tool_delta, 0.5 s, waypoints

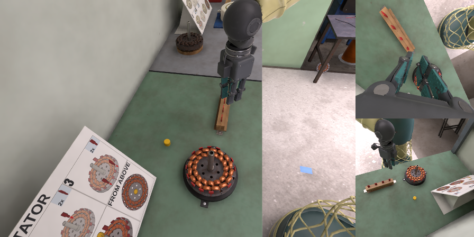R 130 438 455, 1 100 0, 43 0 -90, 20. Camera 640, -7 76 64, 100 9 0

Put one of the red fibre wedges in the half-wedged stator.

R489483561500500434500
